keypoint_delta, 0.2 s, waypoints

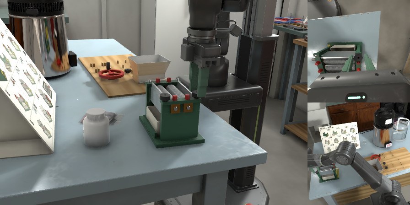R 117 282 820, 0 100 0, 34 0 -94, 34. Base. Camera 1256, 1 36 93, 100 -3 0

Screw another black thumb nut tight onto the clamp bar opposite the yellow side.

R500499501490501473511501525 B500500500
